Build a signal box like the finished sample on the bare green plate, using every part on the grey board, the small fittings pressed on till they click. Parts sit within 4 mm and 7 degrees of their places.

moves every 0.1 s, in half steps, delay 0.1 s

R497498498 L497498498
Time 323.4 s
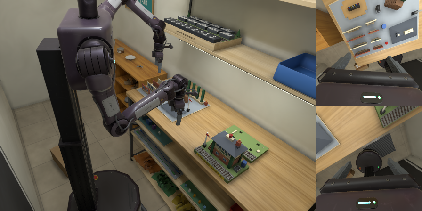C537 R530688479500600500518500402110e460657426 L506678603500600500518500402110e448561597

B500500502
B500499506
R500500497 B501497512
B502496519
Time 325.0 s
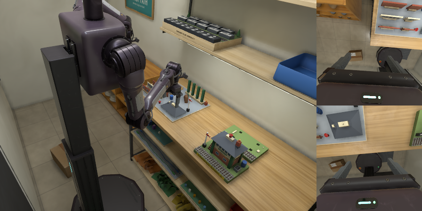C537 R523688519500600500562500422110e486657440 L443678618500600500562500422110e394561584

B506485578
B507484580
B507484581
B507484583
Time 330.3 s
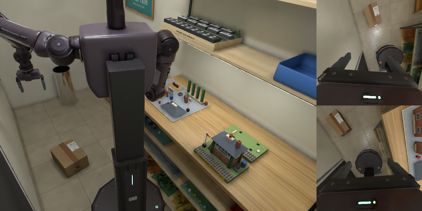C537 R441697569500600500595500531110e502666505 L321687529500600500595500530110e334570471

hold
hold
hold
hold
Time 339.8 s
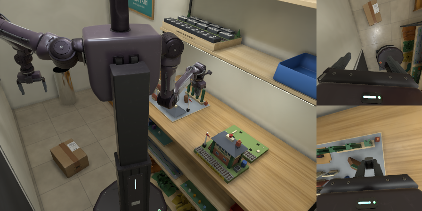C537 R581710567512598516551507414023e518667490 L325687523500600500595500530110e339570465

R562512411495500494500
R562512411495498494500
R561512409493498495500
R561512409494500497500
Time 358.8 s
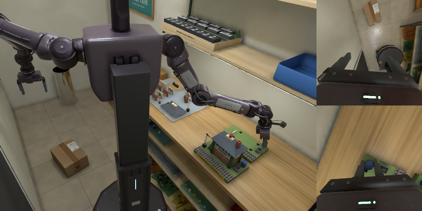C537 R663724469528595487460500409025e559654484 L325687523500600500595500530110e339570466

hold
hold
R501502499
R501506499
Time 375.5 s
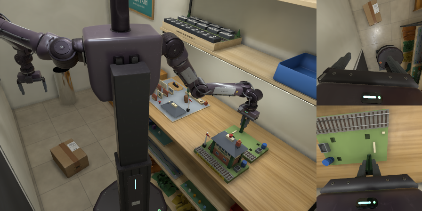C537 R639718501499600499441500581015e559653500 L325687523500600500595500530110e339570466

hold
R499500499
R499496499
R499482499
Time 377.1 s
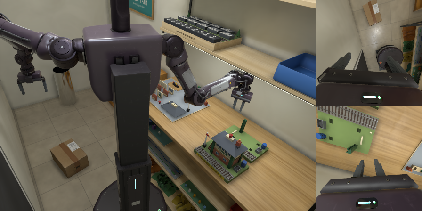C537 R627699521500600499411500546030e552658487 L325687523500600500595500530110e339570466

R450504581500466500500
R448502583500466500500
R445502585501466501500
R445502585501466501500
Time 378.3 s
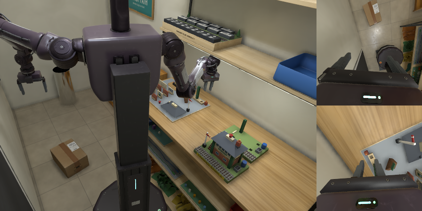C537 R591701577500600500405500468030e543660509 L325687523500600500595500530110e339570465

R464502552501468501500
R473500538500474500500
R480500526501480499500
R489500515503488500500
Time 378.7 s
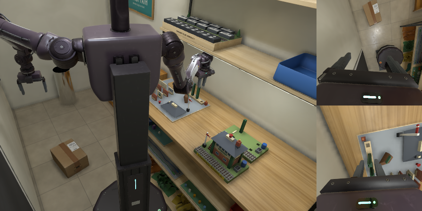C537 R584702588500600500416500446030e540659514 L325687523500600500595500530110e339570465

R494500505501492501500
R499498501
hold
hold
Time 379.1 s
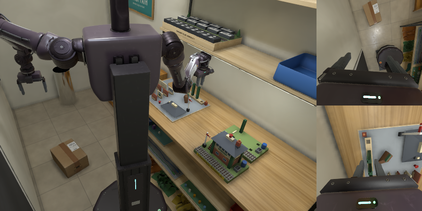C537 R583702589500600500418500443030e539658515 L325687523500600500595500530110e339570465

hold
hold
R500512497
R500526497
R501538499
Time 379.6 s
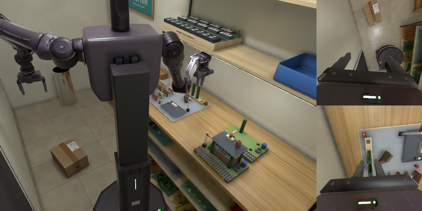C537 R583705589500600500418500443030e538659515 L325687523500600500595500530110e339570465

R501546499
R500546497
R500534497
R501522499
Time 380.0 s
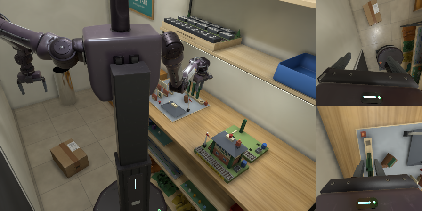C537 R583714589500600500418500443030e534659517 L325687523500600500595500530110e339570465

R501512499
R500504497
R500500497
hold
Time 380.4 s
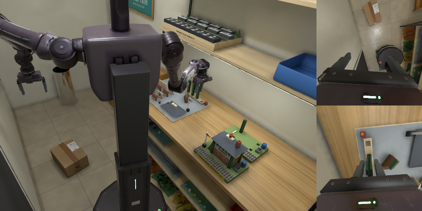C537 R583716589500600500418500443030e534659518 L325687523500600500595500530110e339570465

hold
hold
hold
R501498499
hold
R501498499
hold
hold
R501498499500500500470
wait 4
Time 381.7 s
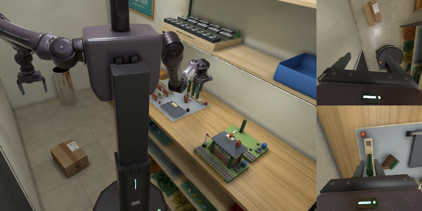C537 R583716589500600500418500443015e534659518 L325687523500600500595500530110e339570465

hold
hold
hold
R500490497
R500476497
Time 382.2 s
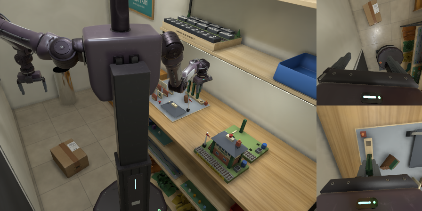C537 R583715589500600500418500443015e534659518 L325687523500600500595500530110e339570465

R505466487
R511466468
R521472446
R529482425
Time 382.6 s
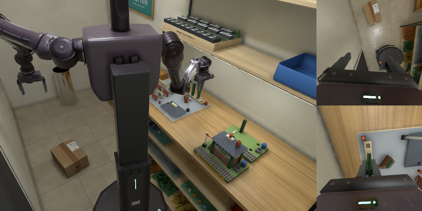C537 R586708583500600500418500443015e537661511 L325687523500600500595500530110e339570465

R534490409
R534496404
R535498402
R537500404
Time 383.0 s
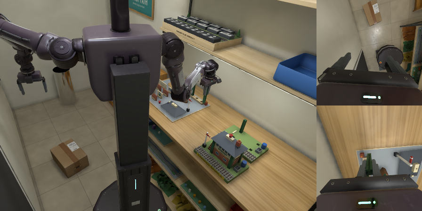C537 R594707560500600501418500443015e537664498 L325687523500600500595500530110e339570465

R538500405
R537498404
R537498404
R540500404
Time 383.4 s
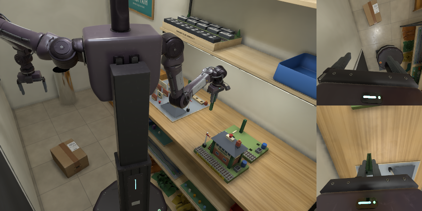C537 R601707542500600501418500443015e534665489 L325687523500600500595500530110e339570465

R540500404
R538498405
R541498406499498499500
R542500404
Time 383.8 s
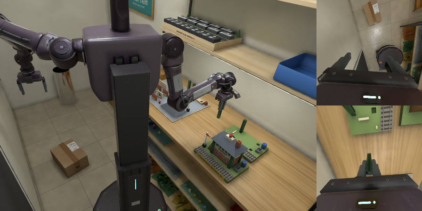C537 R610707521500600500418500442015e532666484 L325687523500600500595500530110e339570465

R541500406500498500500
R541498406500498500500
R539502413
R535508422
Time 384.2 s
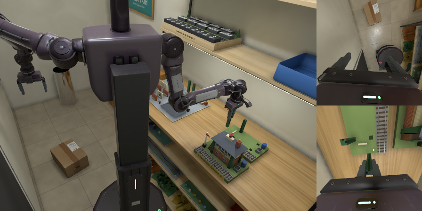C537 R619707500500600501419500441015e534665484 L325687523500600500595500530110e339570466

R528512439
R519514458
R511512474
R508508485
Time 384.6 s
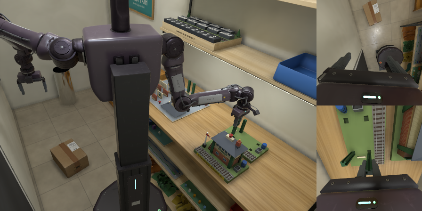C537 R624710490500600500419500441015e537665484 L325687523500600500595500530110e339570466

R505504490
R502502496
hold
hold
R500504500500498500500
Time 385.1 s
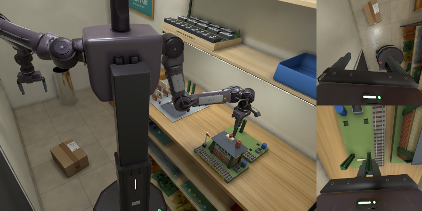C537 R624711490500600500419500441015e537664484 L325687523500600500595500530110e339570466

R500506500
R500508497
R500506497
hold
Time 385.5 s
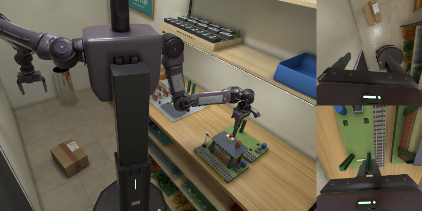C537 R624712490500600500420500441015e537665485 L325687523500600500595500530110e339570466

R501500499
R501500499
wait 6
R501502499
R501504499499502499500
R499506499
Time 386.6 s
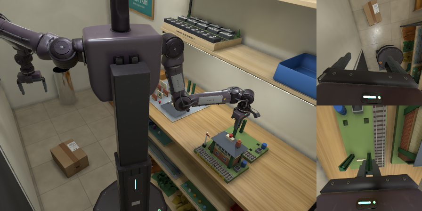C537 R624713490500600500419500441015e537665485 L325687523500600500595500530110e339570466

R499506499
R501504499
R501506499
R500512497
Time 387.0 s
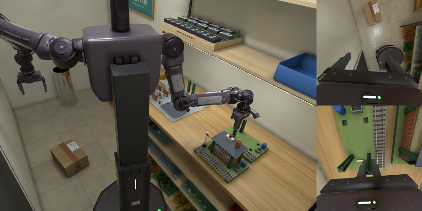C537 R624714490501600499419500441015e536665485 L325687523500600500595500530110e339570466

R500518497
R501516499
R501512499
hold
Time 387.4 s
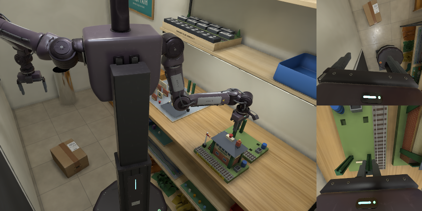C537 R624717490501600499419500441015e536665487 L325687523500600500595500530110e339570466

hold
hold
R500500500500500500515
hold
hold
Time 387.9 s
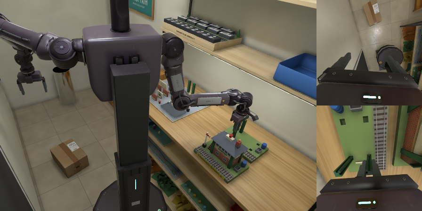C537 R624717490501600499419500441015e536665487 L325687523500600500595500530110e339570466

hold
hold
R500500497
R500492497
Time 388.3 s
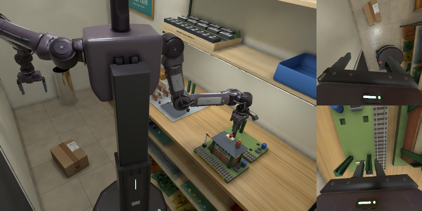C537 R624717490501600499419500441030e536665487 L325687523500600500595500530110e339570466

R500476497
R503456497
R501442499
R500446506500500497500
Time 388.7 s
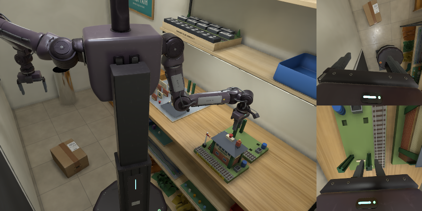C537 R624710490501600499419500441030e537664483 L325687523500600500595500530110e339570466

R496464517500500492500
R488482538500500492500
R476492560502500496500
R468498578
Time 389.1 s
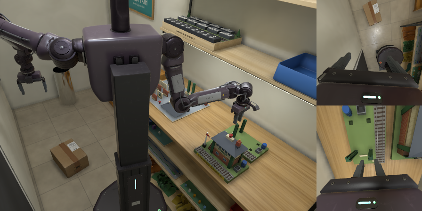C537 R622703496506600499419505441030e534665482 L325687523500600500595500530110e339570466

R465500589
R461500593501500501500
R459498594503500503500
R461498593
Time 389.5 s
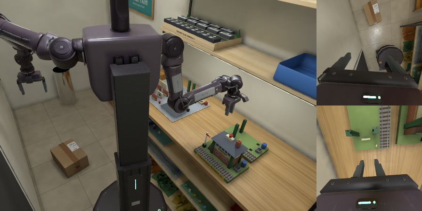C537 R613703516506600500419505441030e532665482 L325687523500600500595500530110e339570466

R462498595
R459498594503500503500
R459498594
R459498594
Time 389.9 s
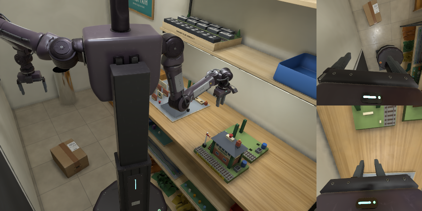C537 R603703540504600501419504441030e535665486 L325687523500600500595500530110e339570465

R458498593501500501500
R458498593503500503500
R459498594
R458498593500500503500
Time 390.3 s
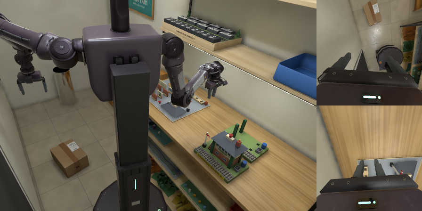C537 R594703562503600501419503441030e538664495 L325687523500600500595500530110e339570465

R458496593
R458496593500502503500
R458496593
R459498586
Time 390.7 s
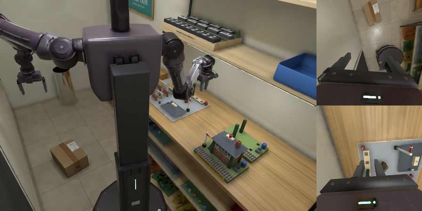C537 R585703580501600500418501442030e540660509 L325687523500600500595500530110e339570465

R463498578501500501500
R469496561
R480496543501500501500
R486498526
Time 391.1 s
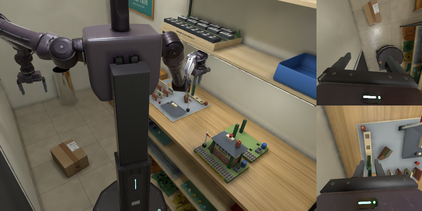C537 R577702596501600500418500442030e538657520 L325687523500600500595500530110e339570465

R492498515
R497500506
R499500501
hold
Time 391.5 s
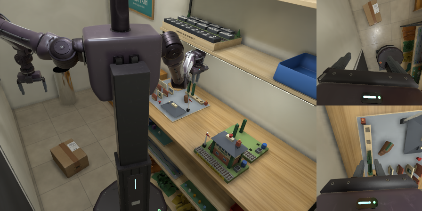C537 R576702600500600500418500442030e537656522 L325687523500600500595500530110e339570465

hold
hold
R500510497499502501500
R500524497
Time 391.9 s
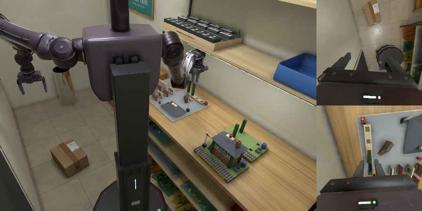C537 R576703600500600500418500443030e537656523 L325687523500600500595500530110e339570465

R500538497
R501546499
R501542499
R500534497
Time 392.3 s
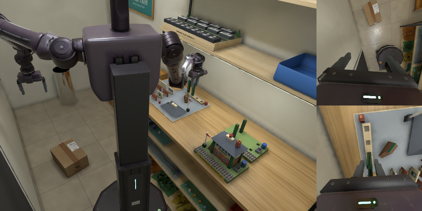C537 R576712600500600499418499443030e533656524 L325687523500600500595500530110e339570465

R502522496
R500512497
hold
hold
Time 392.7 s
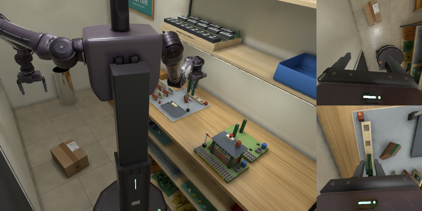C537 R576716600500600499418499443030e532656525 L325687523500600500595500530110e339570465

R501498499
hold
R501498499501500501470
hold
hold
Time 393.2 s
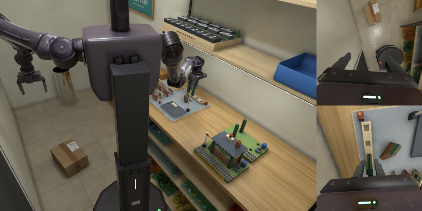C537 R576716600499600500418499443030e532656525 L325687523500600500595500530110e339570465

hold
hold
hold
R500496497
R500484497
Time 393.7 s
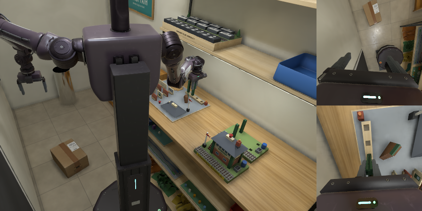C537 R576716600499600500418499443015e532656525 L325687523500600500595500530110e339570465

R504472496500498500500
R519472488500492500500
R536480480501482499500
R552488471501472499500
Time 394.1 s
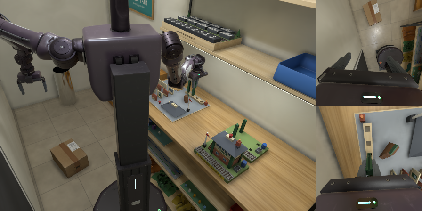C537 R578711598500600500421500439015e535656523 L325687523500600500595500530110e339570465

R562494464500468500500
R567498460500464500500
R567498458501464499500
R567498455501464499500
